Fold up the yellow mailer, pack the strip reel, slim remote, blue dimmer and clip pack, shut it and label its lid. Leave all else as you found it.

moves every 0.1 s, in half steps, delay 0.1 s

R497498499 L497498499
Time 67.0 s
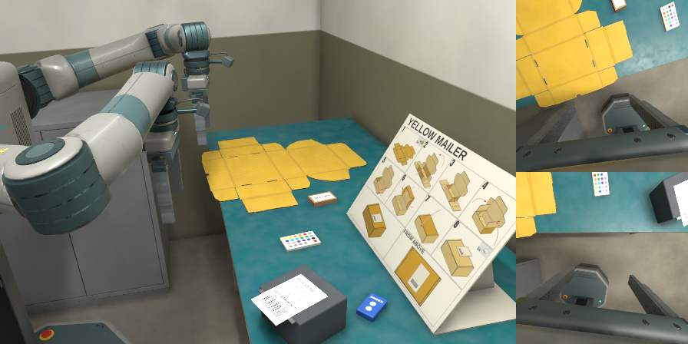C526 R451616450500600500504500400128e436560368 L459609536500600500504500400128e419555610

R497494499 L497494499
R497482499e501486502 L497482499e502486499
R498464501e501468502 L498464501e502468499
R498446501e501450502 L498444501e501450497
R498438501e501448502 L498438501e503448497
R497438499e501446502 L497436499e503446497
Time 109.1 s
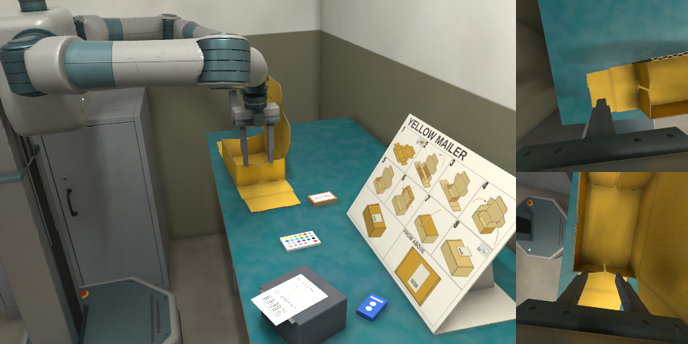C526 R496636542500600501597500524063e483544461 L473633633500600499524499403000e407555688

L494602556
L496584523
L498548507
hold
hold
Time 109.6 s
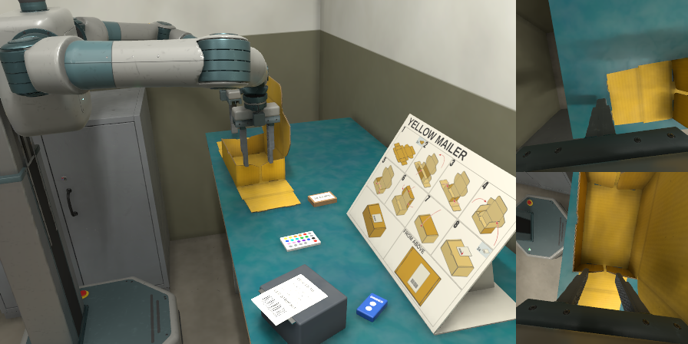C526 R496636542500600501597500524063e483544461 L472649643499600500524500403000e404562689

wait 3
L501498497
hold
hold
L497516493500498500500
L493530488500496500500
L494534483500496500500
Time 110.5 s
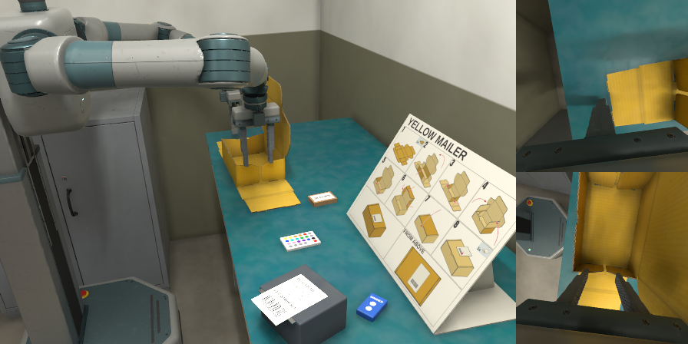C526 R496636542500600501597500524063e483544461 L472650642500600500524500403000e404563689

L497522482
L503508480
L505500479
L504494481
L501486487e509488496
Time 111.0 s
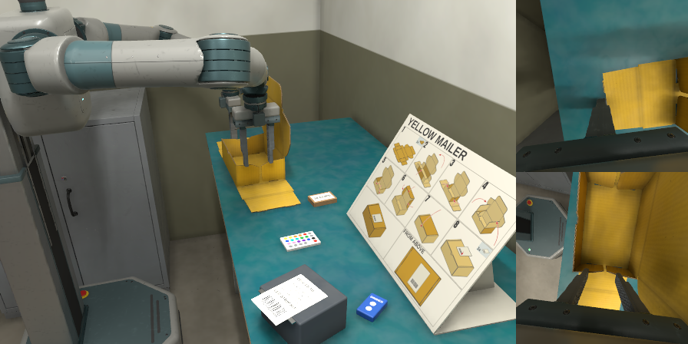C526 R496636542500600501597500524063e483544461 L472654639500600500526500403000e406565687

L501478487
L502470484
L504462481
L506454476
L508452471492500497500
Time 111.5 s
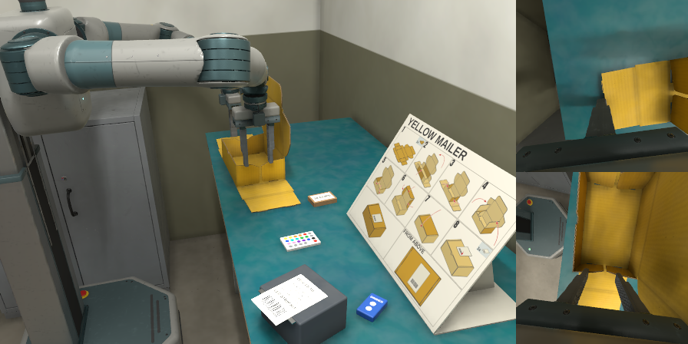C526 R496636542500600500597500524063e483544461 L472649638500600501526501403000e407561687

L509456467483500496500
L511470461469500493500
L512484454457500489500
L513502450447500486500
L514514447442500484500
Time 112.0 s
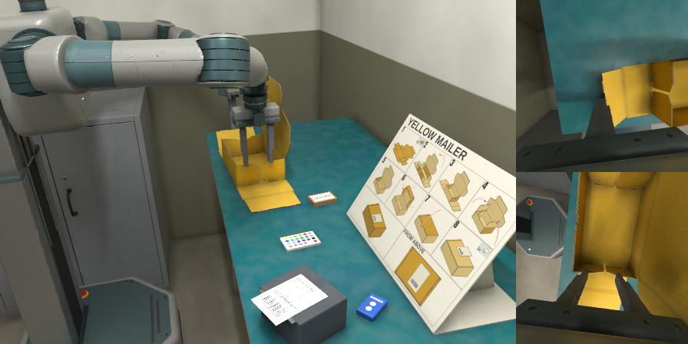C526 R496636542500600500597500524063e483544461 L473641633504599485526485405000e401561691

L512518454444500483500
L512508463449498483500
L510488466465498488500
L510466464e496500501
L515446449493500498500e523482493
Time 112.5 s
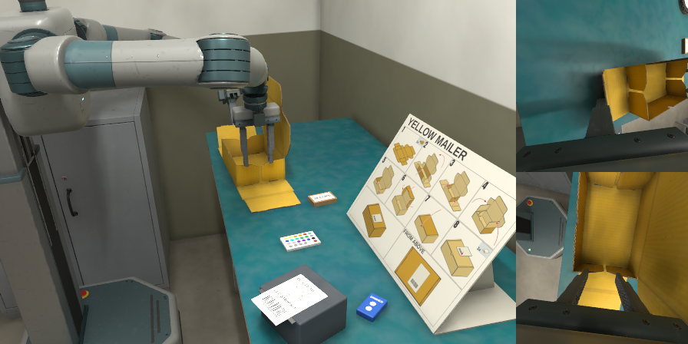C526 R496636542500600501597500524063e482544461 L475643625513587453523451416000e392568694

L519442437497500499530
L519454433
L517470438500500500540
L516488447503500501523
L515500449
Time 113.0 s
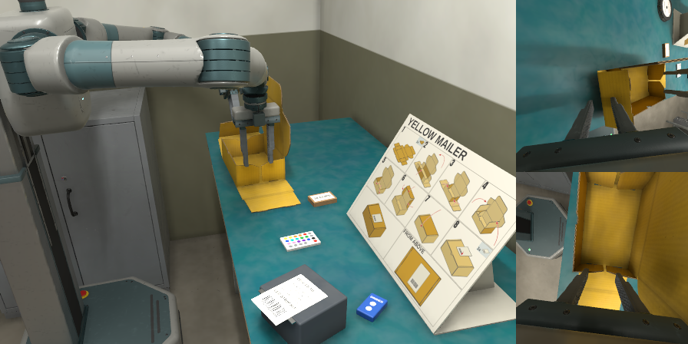C526 R496636542500600501597500524063e483544461 L478634613513586451523450417053e399566691

L516508442
L518510435502500499494
L519508433507500502500
L517506438514500503490
L512504448524500508500e576476451
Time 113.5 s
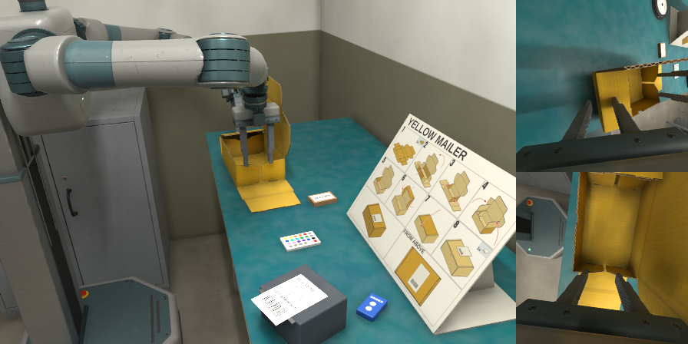C526 R496636542500600501597500524063e483544461 L482635601513587453523452416037e409567685

L509508462535500508497
L500514478541500501500
L492522490544498487493
L485530499547496478500
L480538499550494470490
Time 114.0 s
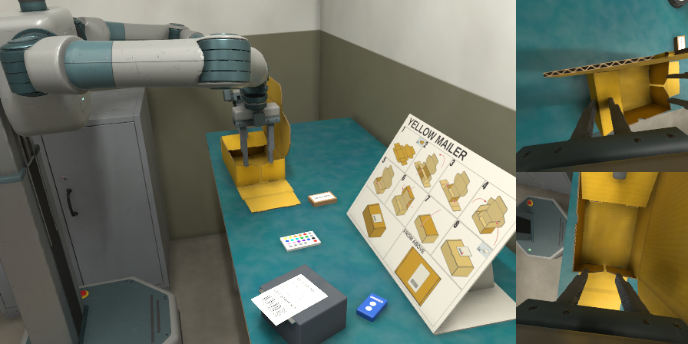C526 R496636542500600501597500524064e483544461 L483637596514596477524474406028e421561676

L479542502552492467492
L480544499548492464495
L482546505542490464500
L483550506534490465500
L488546507526492468496
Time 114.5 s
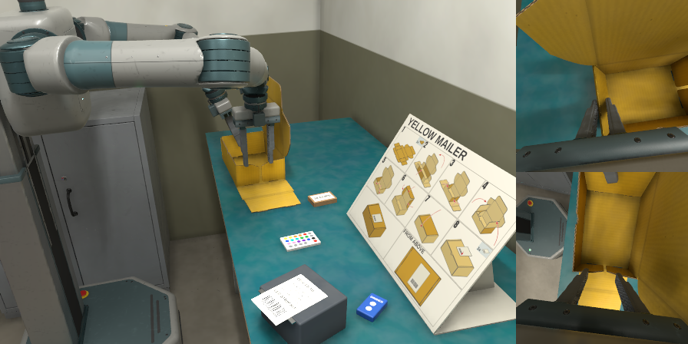C526 R495636542499600501597500524064e483544461 L480643597539591512527501404018e429565667

L493536509519494471500e513542472
L496522506512496480500e509526479
Le504518488
hold
hold
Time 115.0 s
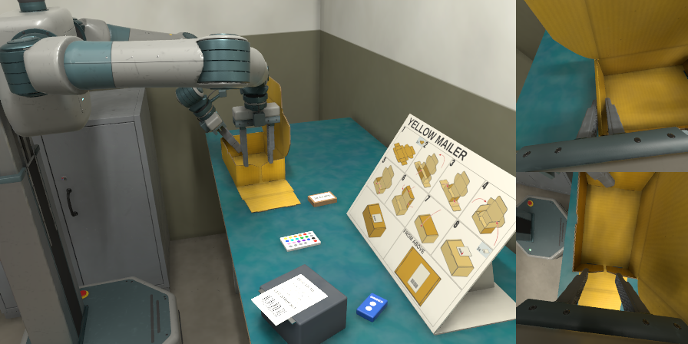C526 R495636542499600501597500524064e483544461 L479647598553582522530506405017e430571664

hold
hold
L498506501503498501500
hold
hold
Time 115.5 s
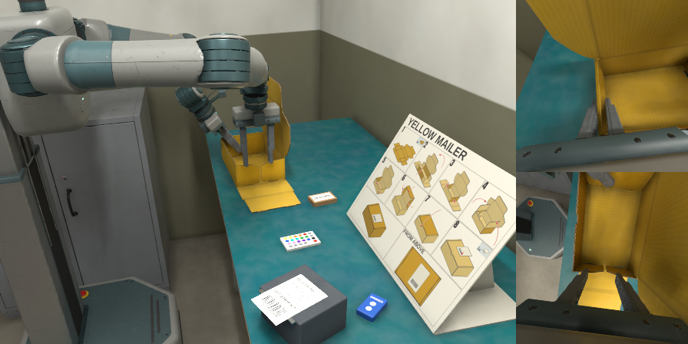C526 R496636542499600501597500524064e483544461 L479647598553582522530506405016e430571664

R499516503
R497514508 L498506501
R495510515
R492506518
R492496512 L499504498496504500500
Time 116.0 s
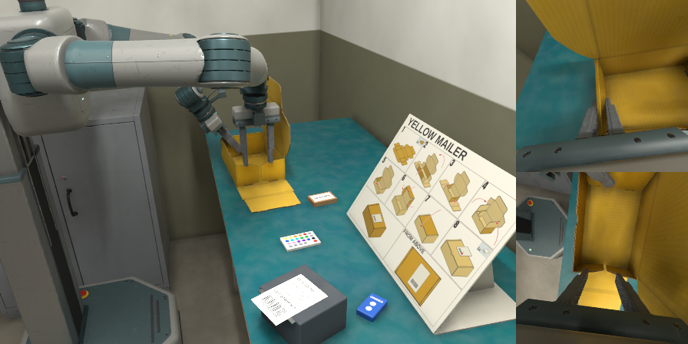C526 R495636543499600500597501524065e483544463 L479648598553582522530506405016e430571664

R491484504499502498500 L499504496490508497500
R490472497499512498500 L499502496490508497500
R488462496499524498460 L497502499495504498494
R487460499500546500460e499476496
R487462505500564500460e500476504
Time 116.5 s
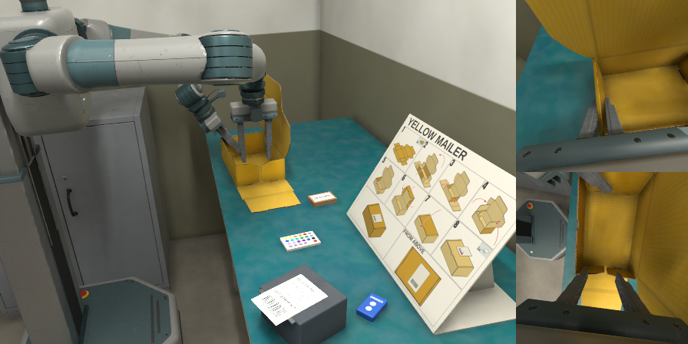C526 R494632544500600500599500516038e483540463 L479648597555582516526501404011e427571667

R486468514500578500476e501480515
R483476524500582500500e503486525 L498498501500500500497
R484484530500584500500e504490533
R485490534500584500500
R487494537500584500500
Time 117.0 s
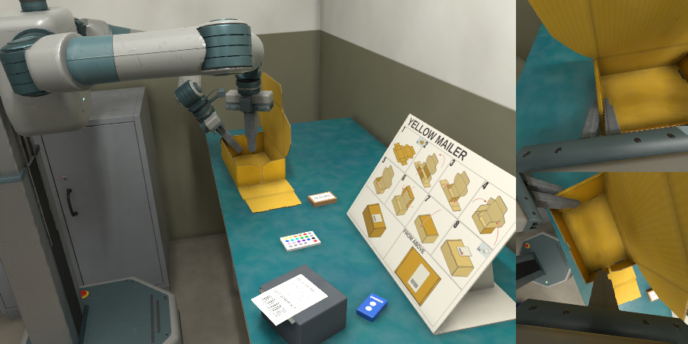C526 R491626548500600500592500462000e483537467 L479648597555582515526500404009e427571667

R487496537500584500500
R487498537500582500500 L499500498
R488498537502582499500e504502537
R488498537502584499500e503496540
R491498542502580499500
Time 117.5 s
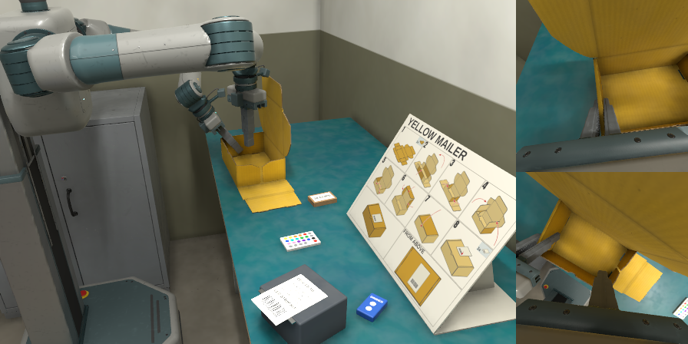C526 R489626555500600500555500416000e484536474 L479648597555582515526500404009e427571667

R506498564500558500500 L497498499500500500496
R522498595 L497498499500500500509
R526498618
R518498630
R500500633e483516633
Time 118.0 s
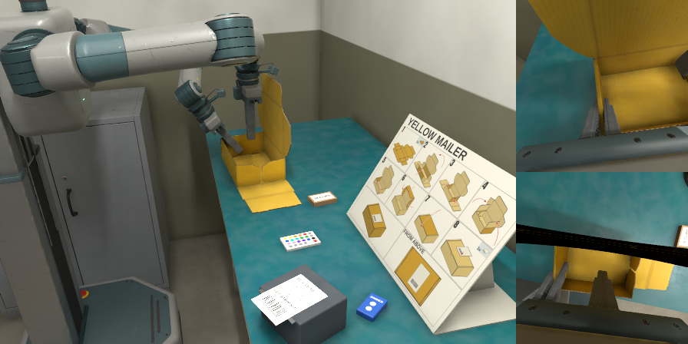C526 R492626572499600499526500403000e484538493 L479648597555582515526500404009e427571667

R483504629
R476522616
R475538597
R483544562
R491536531
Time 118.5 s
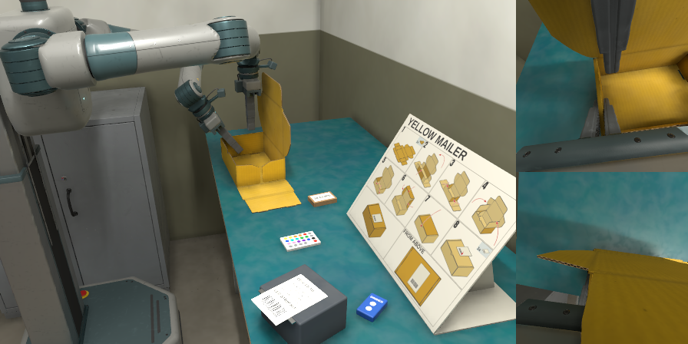C526 R489630597499600499526499403000e479544516 L479648597555582515526500404009e427571667

R497526508
R497520499
R499512498 L497498499503498501500
R499512498 L498498501505496502510
L497498503505496502504
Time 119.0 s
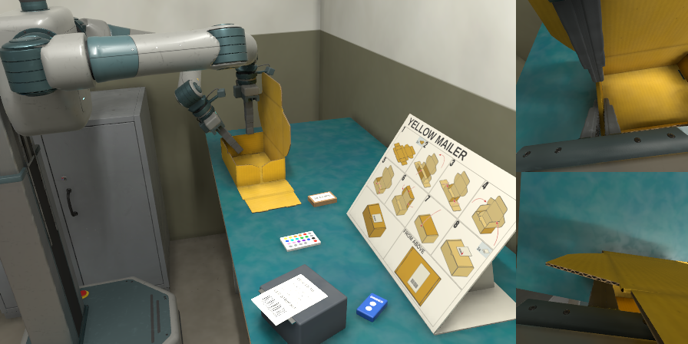C526 R488634600500600500526500403000e479546517 L479648598555582516527501404009e427571667

R499514498
R499518496 L498498505
R499524496 L500500504
R499530496 L499504503
R499536496 L499508503
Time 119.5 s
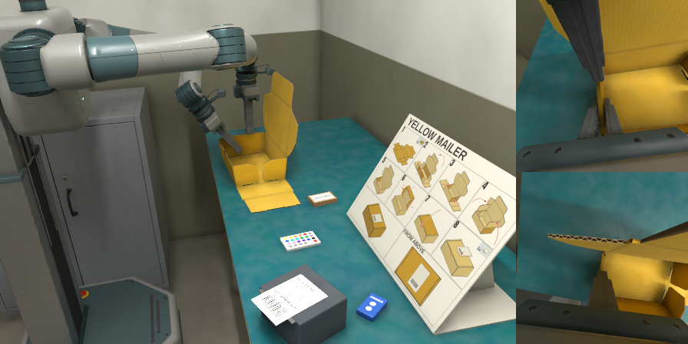C526 R488634600500600500526500403000e479546518 L479648598554582518528503404014e428571666

R499538496e498520505 L501510502
R499542496 L501512502
L501510502500500500500
L501510502
R499542496 L502506499
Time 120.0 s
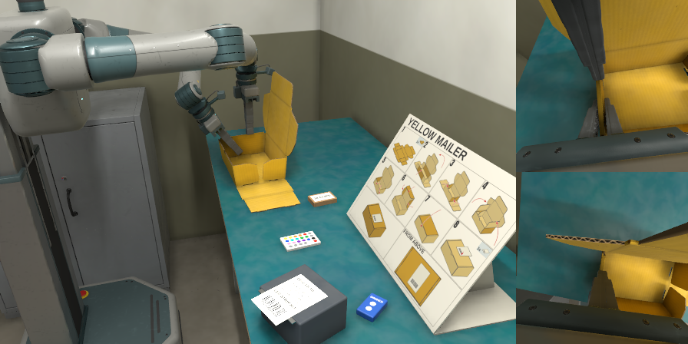C526 R488634600500600500526500403000e478546518 L478650598555582518528503404014e427573666

L503504497497502499516e501494502
L502498495e500494504
L502492495e501490504
L502486495498502501500
L503484497
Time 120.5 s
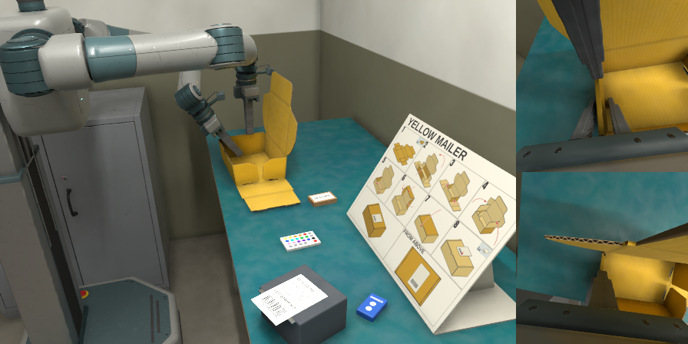C526 R488634600500600500526500403000e478546518 L479650598555582517527501404030e427572667

hold
R499536496 L502494499
R499522496
R500506494
R502478478
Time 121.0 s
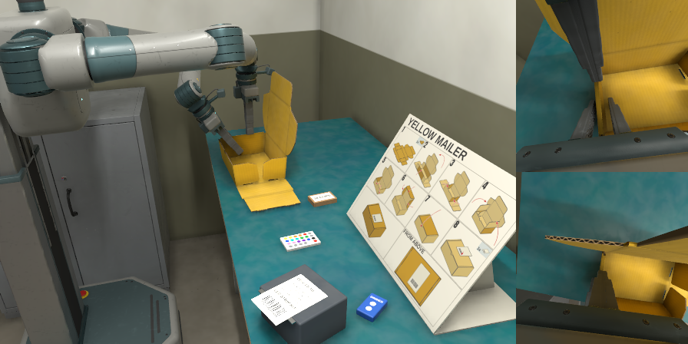C526 R488634600500600500526500403000e478546518 L479648597555582516527501404030e428571667

R503452458
R507446424e521456427
R506456399
R508476381
R509488385
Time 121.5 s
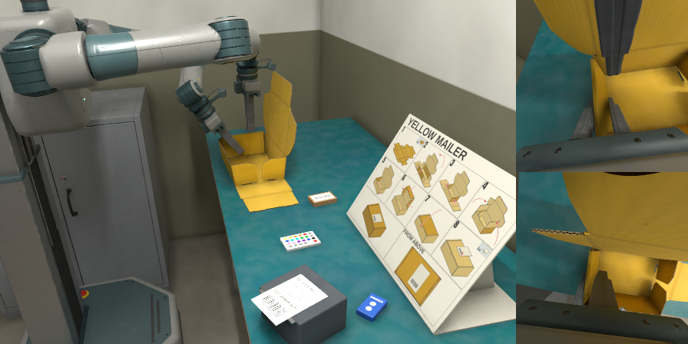C526 R490627588500600500526500403000e482539502 L479648597555582516526501404030e428571667

R509494417
R504496455
L498500501
hold
hold
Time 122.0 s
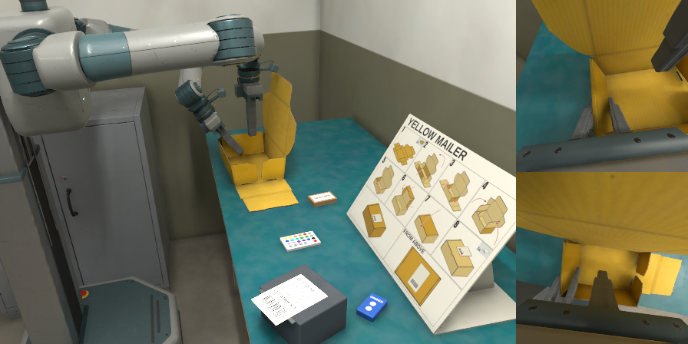C526 R491626575500600500526500403000e484538492 L479648597555582516526501404030e427571667

hold
hold
hold
R497500497 L497500499
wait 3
R493498537 L497500508500502500485
R488500575e489508582 L497500514
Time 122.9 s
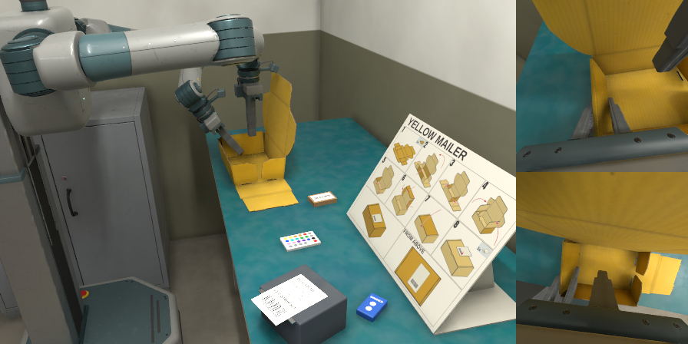C526 R491626575500600500526500403000e484538493 L479648597555582516526501404016e427571667

R484500609e481508610 L498498516
R483504618 L496498512500502500500
R485518606 L498498505
R487536589 L497498499502502499494
R491542555 L499498496502500499500
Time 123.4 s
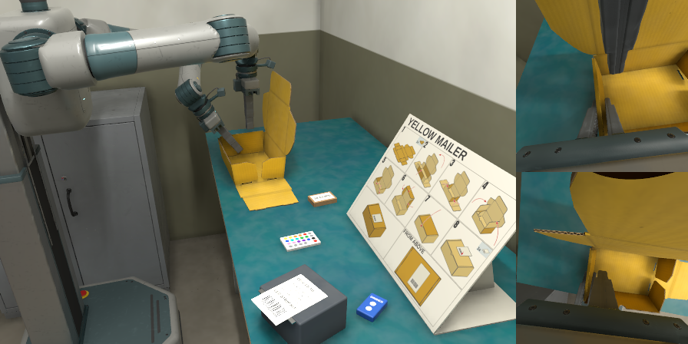C526 R488628598499600499526499403000e479542515 L479648600555582514525500403010e425570670

R495536526 L499498496502500499497
R500526504 L499498496
R499520498
L499498498503498501500
R499510498 L498498501504498500505
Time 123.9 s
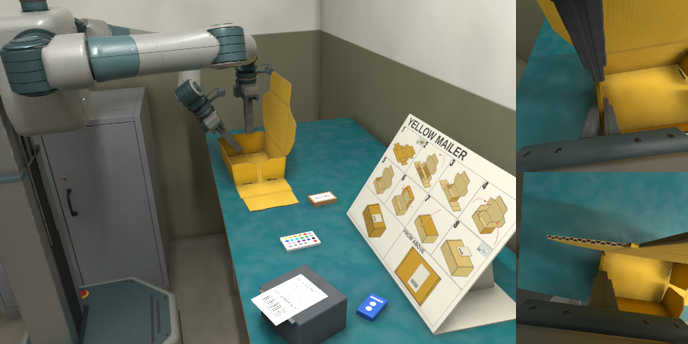C526 R488634601500600500526500403000e478546519 L479648600555582515525501403009e425570669

L499496503
R499512496 L498498505504498500500
R499518496 L498498505503498501500
R499524496 L498500505
R499528496 L499504503
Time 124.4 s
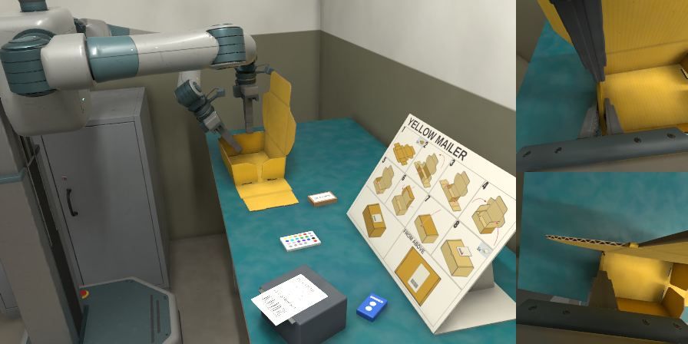C526 R488634601500600500526500403000e478546519 L478648600555582517526503404014e426570669

R499534496 L499508503
R499538496 L499512503
R499540496 L499512503
L501512502
R499540496 L501510502
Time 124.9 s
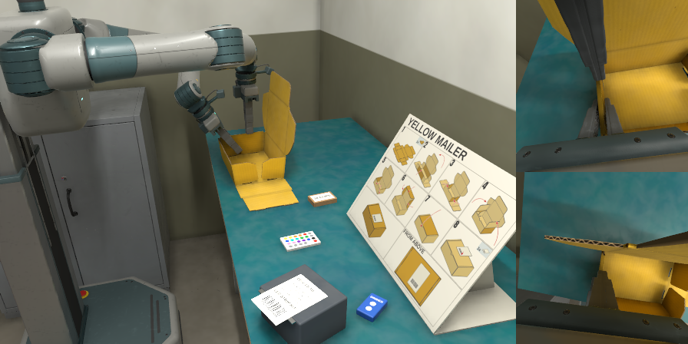C526 R488634601500600501526501403000e478547519 L478650600555582517526502404014e426572669

hold
hold
hold
hold
hold
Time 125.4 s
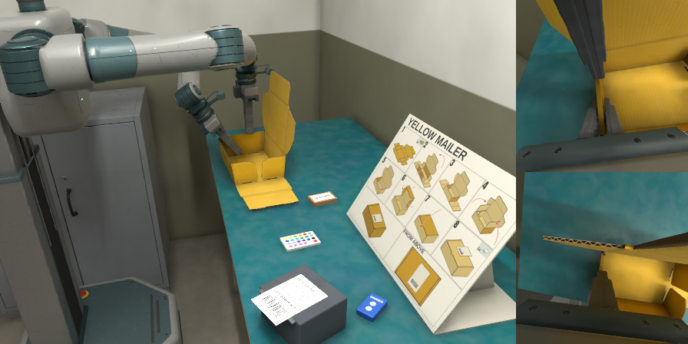C526 R488634601500600501526501404000e478547519 L478651600555582517526503404014e426572669

hold
hold
hold
hold
hold
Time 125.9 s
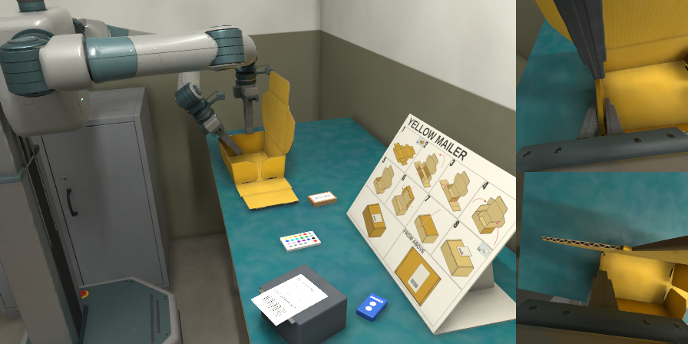C526 R488634601500600500526501404000e478547519 L478651600555582517526503404014e426572669

hold
hold
hold
R499540496 L503498501500500500500
L502498499497502499503
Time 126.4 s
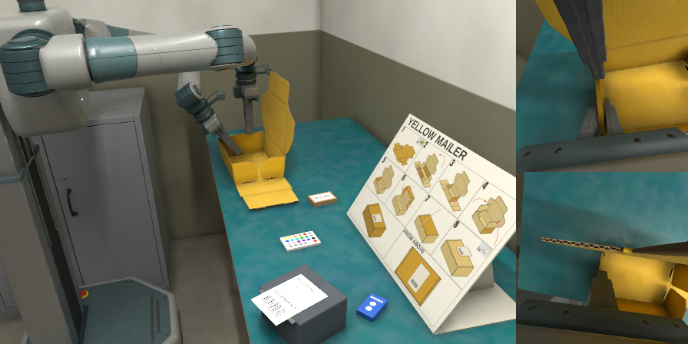C526 R488634601500600500526500404000e478547519 L478651600555582517526503404014e426572669

R499542496
L501498497497502499500
hold
hold
L502500499
